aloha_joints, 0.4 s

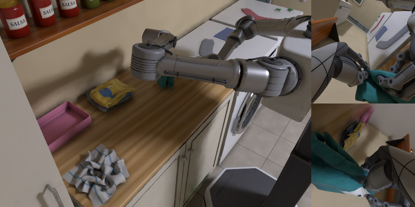R joints 64 32 -95 107 -34 -65 23, 642 65 164, 99 -12 -9, 12 99 -1, 0, tips 18 46 132, 24 63 135, 6 63 135, -11 59 132. L joints 86 61 -89 112 92 -13 -21, 678 56 217, 37 -29 -88, -8 93 -35, 0, tips 19 -50 132, 27 -63 136, 5 -61 136, -12 -55 132. Torso joints 766. Base. Camera -101 976 915, 50 -55 -67, -74 -67 0
[1.492, 1.064, -1.560, 1.946, 1.610, -0.223, -0.371, 0.00, 0.019, -0.050, 0.132, 0.027, -0.063, 0.136, 0.005, -0.061, 0.136, -0.012, -0.055, 0.132, 1.125, 0.553, -1.655, 1.873, -0.588, -1.130, 0.401, 0.00, 0.018, 0.046, 0.132, 0.024, 0.063, 0.135, 0.006, 0.063, 0.135, -0.011, 0.059, 0.132, 0.766, 0.000, 0.000, 0.000]

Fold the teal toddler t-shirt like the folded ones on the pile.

[1.492, 1.064, -1.559, 1.946, 1.612, -0.223, -0.372, 0.00, 0.022, -0.079, 0.115, 0.021, -0.040, 0.125, 0.005, -0.050, 0.130, -0.012, -0.055, 0.132, 1.151, 0.609, -1.638, 1.961, -0.480, -1.074, 0.391, 0.00, 0.022, 0.078, 0.115, 0.021, 0.042, 0.126, 0.006, 0.052, 0.130, -0.011, 0.057, 0.131, 0.766, 0.000, 0.000, 0.000]
